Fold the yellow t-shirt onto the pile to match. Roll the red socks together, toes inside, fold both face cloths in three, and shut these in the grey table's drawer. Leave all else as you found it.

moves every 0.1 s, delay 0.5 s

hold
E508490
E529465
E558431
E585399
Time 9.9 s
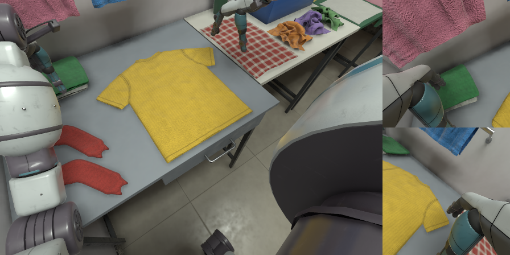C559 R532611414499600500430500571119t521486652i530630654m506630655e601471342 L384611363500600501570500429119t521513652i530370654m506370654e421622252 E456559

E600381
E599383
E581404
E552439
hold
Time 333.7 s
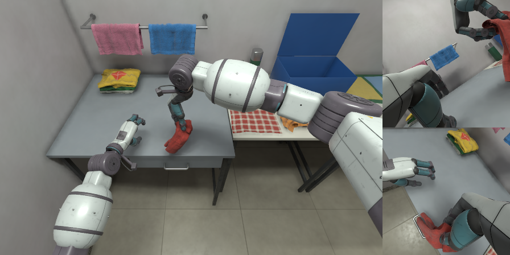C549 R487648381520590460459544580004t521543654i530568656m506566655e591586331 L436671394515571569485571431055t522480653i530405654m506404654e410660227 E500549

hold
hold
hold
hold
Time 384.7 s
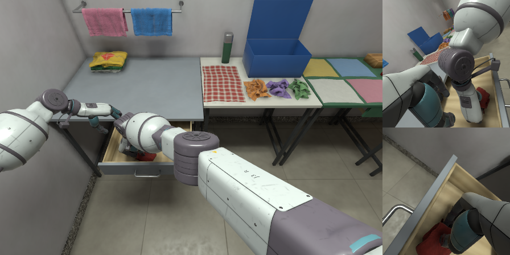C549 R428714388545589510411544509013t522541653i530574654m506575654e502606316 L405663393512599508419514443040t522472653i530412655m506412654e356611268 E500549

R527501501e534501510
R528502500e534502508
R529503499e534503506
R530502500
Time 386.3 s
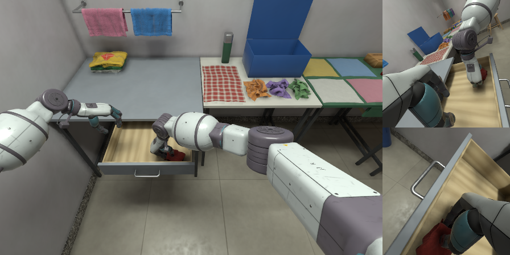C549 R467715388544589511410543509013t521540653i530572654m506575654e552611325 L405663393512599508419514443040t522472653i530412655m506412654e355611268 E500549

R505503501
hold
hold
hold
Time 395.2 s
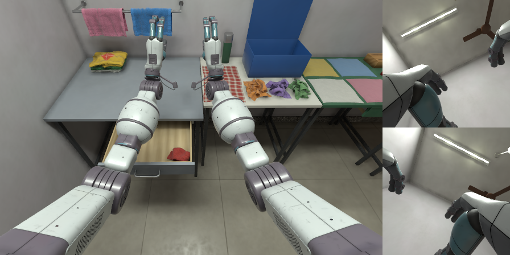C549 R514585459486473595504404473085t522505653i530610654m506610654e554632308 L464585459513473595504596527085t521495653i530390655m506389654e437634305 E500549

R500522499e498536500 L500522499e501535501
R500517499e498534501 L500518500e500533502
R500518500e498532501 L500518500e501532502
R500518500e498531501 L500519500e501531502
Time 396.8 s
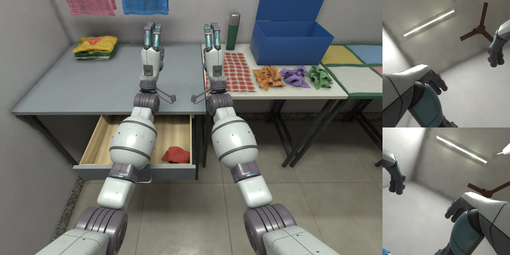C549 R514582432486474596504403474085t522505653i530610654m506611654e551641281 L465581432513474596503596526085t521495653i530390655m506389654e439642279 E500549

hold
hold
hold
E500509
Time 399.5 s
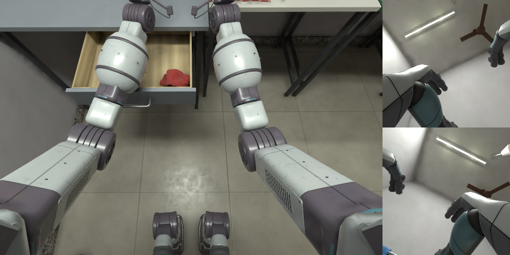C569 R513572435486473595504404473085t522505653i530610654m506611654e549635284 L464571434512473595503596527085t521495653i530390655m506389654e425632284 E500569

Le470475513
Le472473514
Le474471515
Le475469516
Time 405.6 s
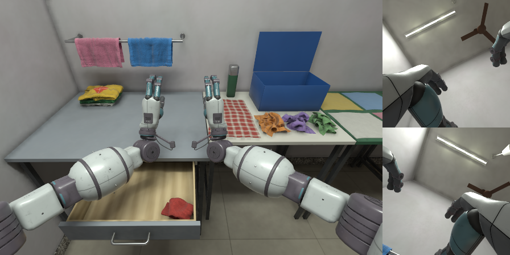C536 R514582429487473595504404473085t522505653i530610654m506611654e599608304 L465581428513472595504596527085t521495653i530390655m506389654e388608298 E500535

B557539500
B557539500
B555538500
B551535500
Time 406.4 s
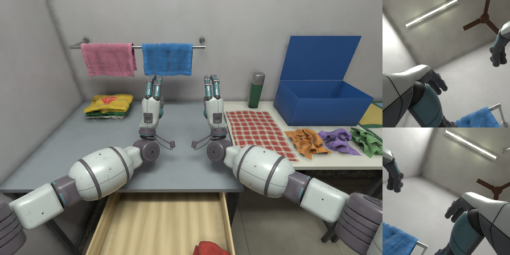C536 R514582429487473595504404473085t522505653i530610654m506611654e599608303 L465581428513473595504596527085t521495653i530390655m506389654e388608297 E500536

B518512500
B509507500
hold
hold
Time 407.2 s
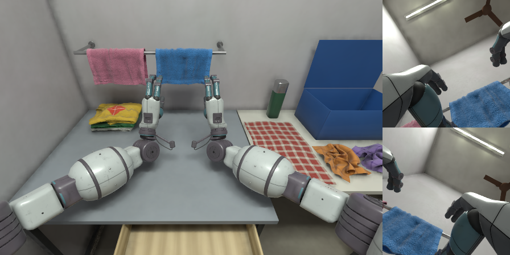C536 R515582429487473595504404473085t522505653i530610654m506611654e599608302 L465582428513473595504596527085t521495653i530390655m506389654e389608296 E500536

hold
hold
hold
hold
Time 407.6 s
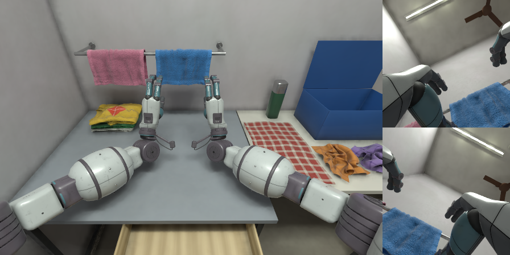C536 R514582429487473595504404473085t522505653i530610654m506611654e599608303 L465581428513472595504596527085t521495653i530390655m506389654e388608297 E500535

R499500503 L499500503
R499500505 L499500505
R499499507 L499500507
R499500508 L499500508
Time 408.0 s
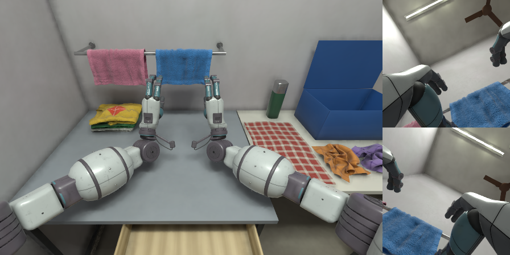C536 R514582429487473595504404473085t522505653i530610654m506611654e599608303 L465581428513472595504596527085t521495653i530390655m506389654e388608297 E500535

R498499509 L498500510
R498500510 L498500511
R498499512 L497500512
R499500514 L498500513
R498500515 L498500515
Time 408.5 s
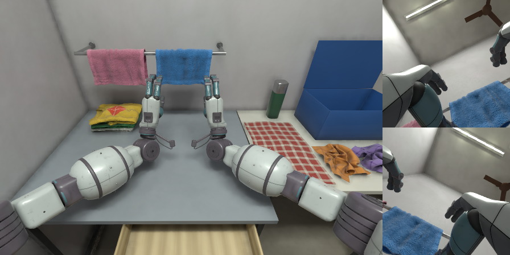C536 R514582430487473595504404473085t522505653i530610654m506611654e598608304 L465581430513472595504596527085t521495653i530390655m506389654e389608298 E500536

R498500516 L498500516
R498499517e487492510 L496499518e509492510
R498499518 L496500518500501500500
R498500519 L497500519
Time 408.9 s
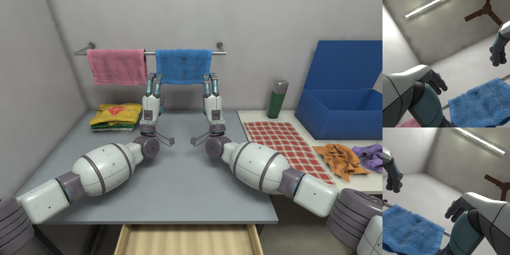C536 R514582434487473595504404473085t522505653i530610654m506611654e595607306 L464581434513472595504596527085t521495653i530390655m506389654e392607300 E500536

R499500520 L498501520
R499499520 L500499521
R501500519 L500500519
R500500515 L501500515
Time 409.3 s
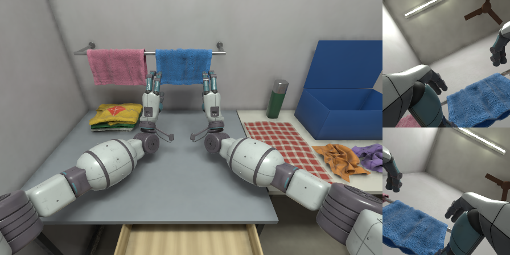C536 R513581441487472595504404473085t522505653i530610654m506611654e590605309 L463581441513472595504596528085t521495653i530390655m506389654e396605304 E500536

R501498511 L500498512
R500497506 L501497507
R500495504 L501495504
R500493503 L500492503
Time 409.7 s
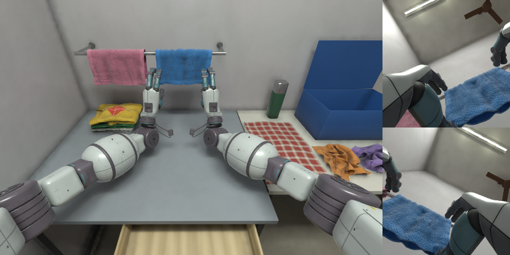C536 R512581449487472595504404473085t522505653i530610654m506611654e583602313 L462581449514472595504596528085t521495653i530390655m506389654e402602308 E500536

R500491502e503493503 L499490502
R500491501 L499490501e495493502
R500491500 L500492500
R500494500 L500494500
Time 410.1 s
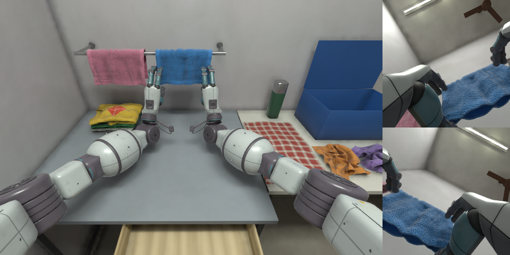C536 R512581454487472595504404473085t522505653i530610654m506611654e578600316 L462581454514472595504596528085t521495653i530390655m506389654e407601311 E500536

hold
hold
hold
hold
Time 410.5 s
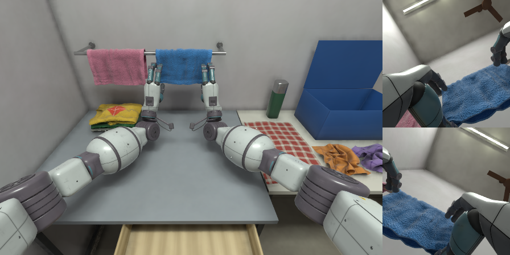C536 R512578455487473595504404473085t522505653i530610654m506611654e579598317 L462578455514472595504596527085t521495653i530390655m506389654e406599312 E500536

hold
hold
hold
hold
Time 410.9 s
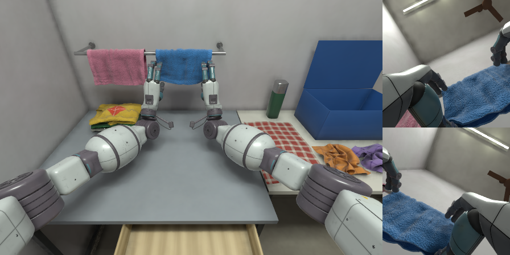C536 R512576455487473595504404473085t522505653i530610654m506611654e579598317 L462576455514472595504596527085t521495653i530390655m506389654e406598312 E500536

hold
hold
R500503499502500500500t500498500i500502500m500502500 L500503499501500500500t500502500i500498500m500498500
R500506498503500500500t500495500i500506500m500506500 L500505498503500500500t500505500i500495500m500495500
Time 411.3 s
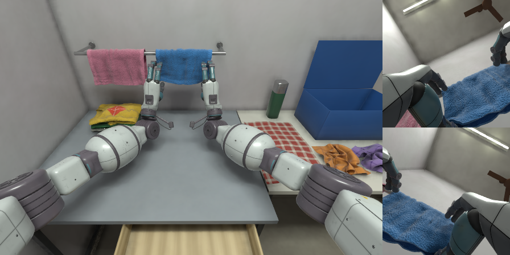C536 R512576455487473595504404473085t522505653i530610654m506611654e579598317 L462576455514472595504596528085t521495653i530390655m506389654e406598312 E500536

R500508498504500500500t500492500i500509500m500509500 L500508498504500500500t500508500i500491500m500492500
R501507498505500500500t500490500i500510500m500510500 L500507498504500499500t500510500i500490500m500490500
R501506497505500501500t500493500 L500506497504500499500t500507500m500493500
R500504497504500501500 L500505497504500499500
R500503497503500501500 L500503497504500500500
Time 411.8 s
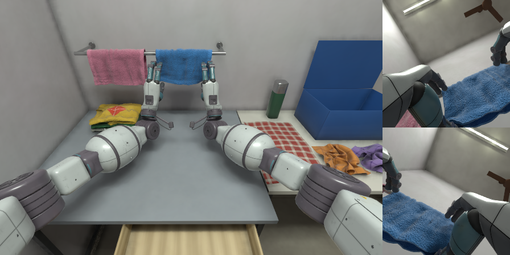C536 R512577454487471595504404471087t522504653i530611654m506611654e579598317 L462577454514471595504596528087t521496653i530389655m506388654e406598312 E500536

L500502498503500500500
R500501498501500500500 L500500499
R500499499501500500500
L499499500
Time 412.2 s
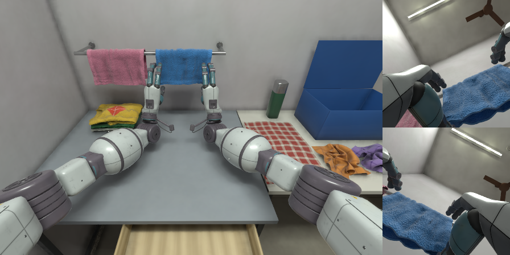C536 R512579453487465593505406466108t521494653i530622654m506622654e575599317 L462579453513466593505594534108t521506653i530378655m506378655e410600313 E500536

hold
hold
hold
hold
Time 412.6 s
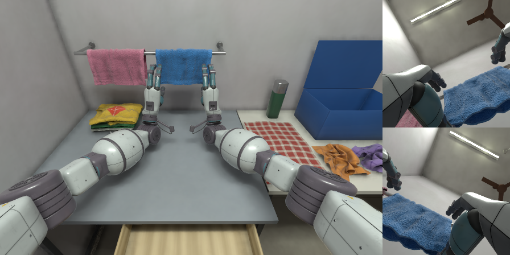C536 R513580452487463592505407463109t521493653i530622654m506622654e573599317 L462580452513462592505593537108t521506653i530378655m506378655e412600313 E500536

hold
hold
hold
hold
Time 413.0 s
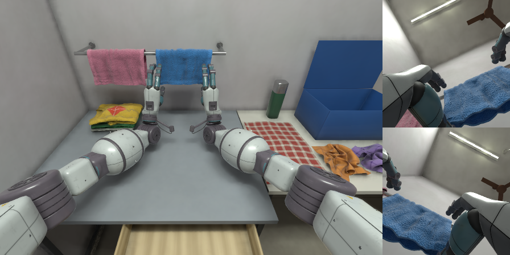C536 R513580452487463592505407463109t521493653i530622654m506622654e573599317 L462579452513463592505593537108t521506653i530378655m506378655e412600313 E500536

hold
hold
hold
R500496503 L501497500
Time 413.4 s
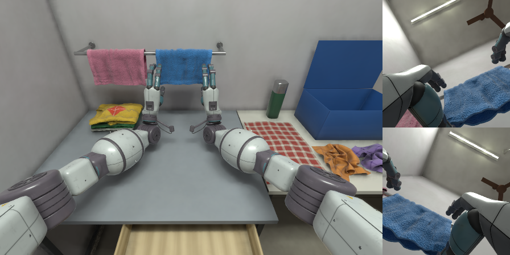C536 R513580452487463592505407463109t521493653i530622654m506622654e573599317 L462579452513463592505593537108t521506653i530378655m506378655e412600313 E500536

R500493505 L501494501
R500490505 L500490501
R500491503 L499490501
R500490500 L500489500
R500490499 L500490499
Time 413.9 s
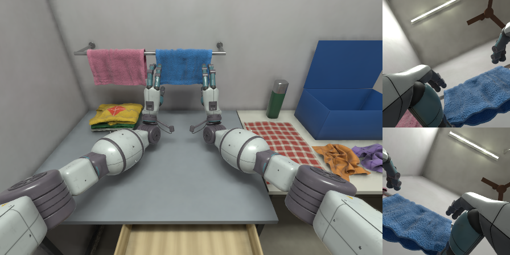C536 R513580452487463592505407463109t521493653i530622654m506622654e573599317 L462579452513463592505593537108t521506653i530378655m506378655e412600313 E500536

R500492497 L500491497
R500493495 L500493494
R500495492 L500495492
R500496490 L500496491
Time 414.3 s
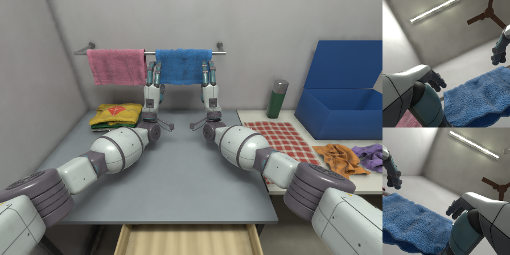C536 R513576454487463592505407463109t521493653i530622654m506622654e572598318 L462576453513463592505593537108t521506653i530378655m506378655e411599314 E500536

R500497490 L500497490e489500496
R500497491 L500497491e489499496
R501498494 L500498494
hold
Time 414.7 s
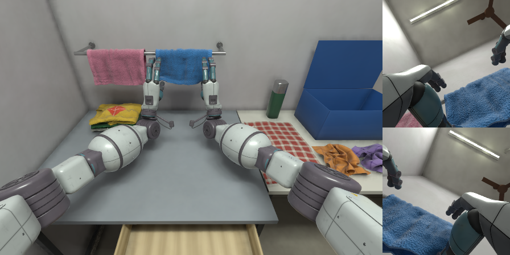C536 R513573453487463592505407463109t521493653i530622654m506622654e575598318 L462573452513463592505593537108t521506653i530378655m506378655e408599313 E500536

R500500500
hold
hold
hold
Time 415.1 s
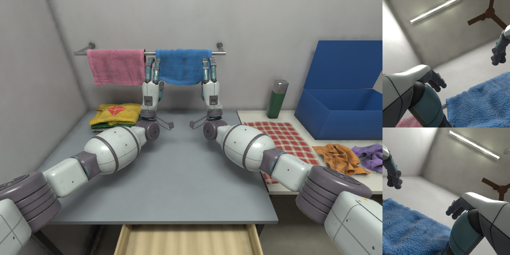C536 R513571449487463592505407463109t521493653i530622654m506622654e580599316 L462571448513463592505593537108t521506653i530378655m506378655e404599311 E500536

R500503500e501497500 L500504499
R500508500499500500500 L500508499499500500500
R500513500498500500500 L500513499498500500500
R500516499497500500500 L500515499497500500500
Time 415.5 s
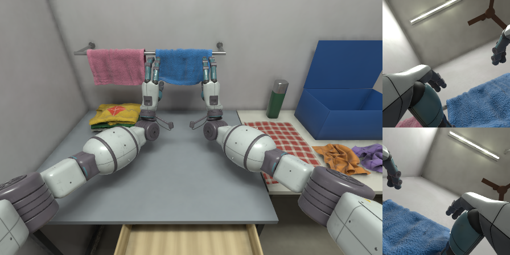C536 R513571448487463592505407463109t521493653i530622654m506622654e580599316 L462571447513463592505593537108t521506653i530378655m506378655e403599311 E500536

R500518498496500499500 L500519499496500501500
R500521497494500499500 L500522498494500501500
R499523496493500499500 L500523498493499501500
R499522496493500499500e510508492 L500522498493500501500e492506493
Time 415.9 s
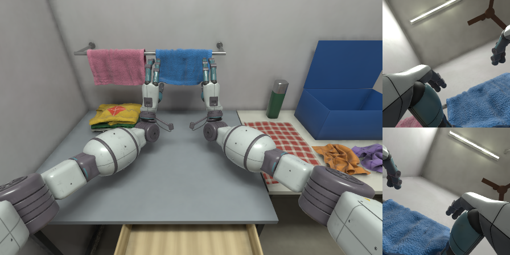C536 R513574448487464592505407464109t521493653i530622654m506622654e580599316 L462574447514464592505593536108t521506653i530378655m506378655e403600310 E500536

R500520496493500499500e510506493 L501520498493500501500e492503494
R500518497494500499500e509505494 L500517499494500501500
R499514497495500499500 L501513499495500501500
R500510498496500499500 L500510499496500501500
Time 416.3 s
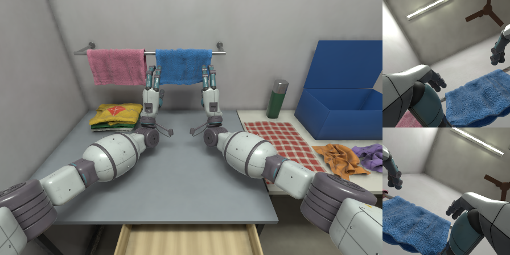C536 R512581448487470594504405470109t521493653i530622654m506622654e582602314 L462581447514470594504595530108t521506653i530378655m506378655e402603308 E500536

R500505499 L500505500
hold
hold
L500501500
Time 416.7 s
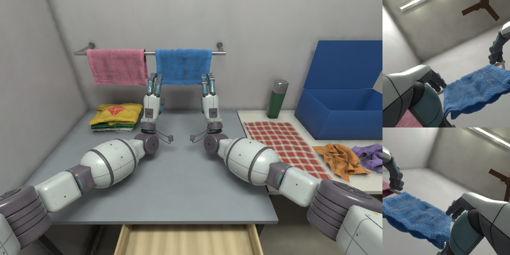C536 R512589446486478597503402478109t521493653i530622654m506622654e585605311 L462589446514478597503598522108t521506653i530378655m506378655e399605305 E500536

hold
hold
hold
hold
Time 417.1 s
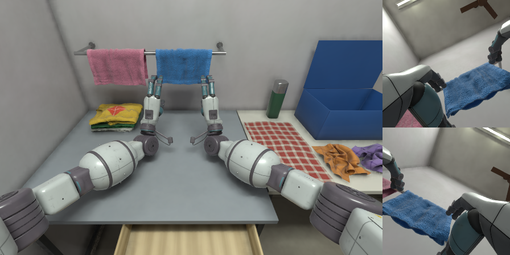C536 R512591446486481597502402481109t521493653i530622654m506622654e587606310 L462591446514481597502598519108t521506653i530378655m506378655e398605304 E500535

R501500500
hold
hold
hold
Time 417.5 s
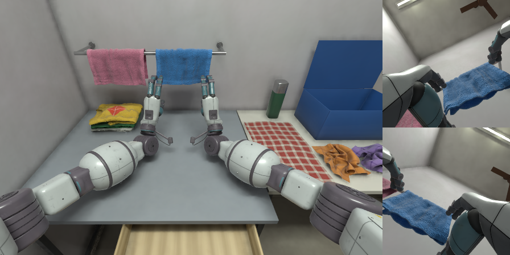C536 R512591446486481597502402481109t521493653i530622654m506622654e587606310 L462591446514481597502598519108t521506653i530378655m506378655e398606304 E500536

hold
hold
Rt501507501i501510498m500510499
Rt503519503i502510498
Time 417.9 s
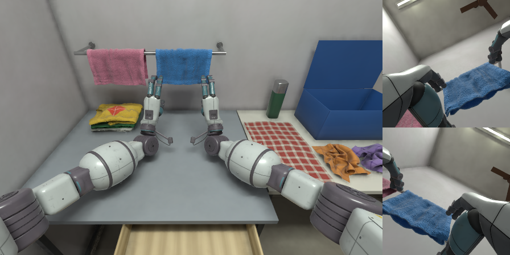C536 R512591446486481597502402481109t521493653i530622654m506622654e587606310 L462591446514481597502598519108t521506653i530378655m506378655e398606304 E500536

Rt501515502i502510497m501510498
Rt501518501i501509496m501510498
Rt501518500i501509496m500510497
Rt502518500i501509496m500510497
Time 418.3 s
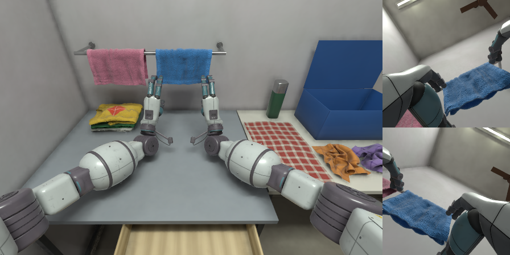C536 R512591446486481597502402481109t521494653i530623654m506623654e587606310 L462591446514481597502598519108t521506653i530378655m506378655e398606304 E500536

Rt502517499i501509496m500510497
Rt502518498i501509496m500510497
Rt503518497i500509495m500508497
Rt503518496i500505497m500507498
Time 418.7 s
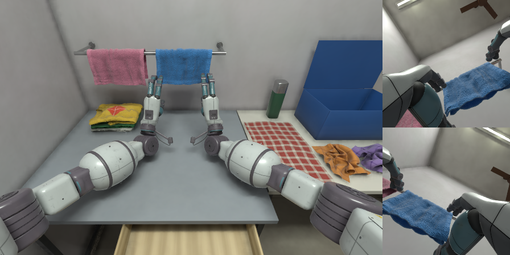C536 R512591446486481597502402481103t523513656i532636650m506637652e587606310 L462591446514481597502598519108t521506653i530378655m506378655e398606304 E500536

Rt503518495i500504498
Rt503517494m500504499
Rt502515494i500504497m500504499
Rt502512495i500504497 Lt502491501i501490497m500490499
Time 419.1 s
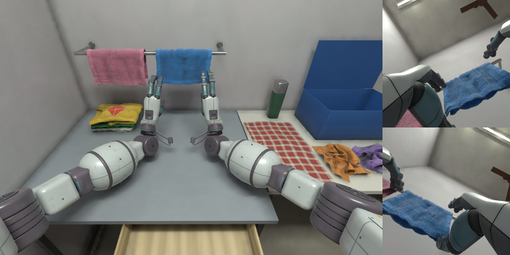C536 R512591446486481597502402481093t526535654i533648645m506649649e587606310 L462591446514481597502598519108t521506653i530378655m506378655e398606304 E500536

Rt501510496i501506496m500503499 Lt503482503i502490498
Ri501507495m500503499 Lt501485502i502490497m501490498
Rt501504499 Lt501483501i502491496m501490498
Ri500503497m500502499 Lt501482500i501496498m500490497
